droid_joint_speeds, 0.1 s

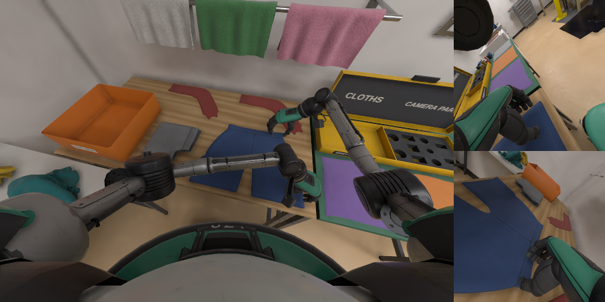R joints 36 28 -20 66 69 -81 -73, 531 -232 45, -1 0 -100, 25 97 0, 41, tips 15 19 124, 21 75 125, 4 75 125, -12 76 122, -27 78 109. L joints 49 -4 -85 83 60 -57 -25, 247 -249 43, 0 1 -100, 25 97 1, 41, tips 15 -19 124, 21 -75 125, 4 -75 125, -12 -76 122, -27 -78 109. Torso joints 331. Base. Head 0 54. Camera 92 0 574, 54 0 -84, 0 -100 0

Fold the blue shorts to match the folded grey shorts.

[-0.01, -0.02, -0.01, -0.07, -0.01, 0.05, -0.06, 0.57, 0.000, 0.000, 0.000, 0.000, 0.000, 0.000, 0.000, 0.000, 0.000, 0.000, 0.000, 0.000, 0.000, 0.000, 0.000, 0.06, -0.01, -0.11, -0.06, 0.07, 0.11, 0.01, 0.57, 0.000, 0.000, 0.000, 0.000, 0.000, 0.000, 0.000, 0.000, 0.000, 0.000, 0.000, 0.000, 0.000, 0.000, 0.000, 0.002, 0.000, 0.000, 0.00, 0.00, 0.00]
